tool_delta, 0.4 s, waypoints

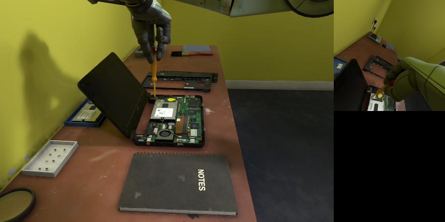R -49 191 672, 4 100 7, 39 -8 92, 3, tips 20 45 148, 31 66 149, 7 69 150, -14 52 67. Camera 359, -2 49 87, 100 4 0

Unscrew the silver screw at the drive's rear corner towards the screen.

R500501502501497522497t501516494i497491497m500491496r500500500
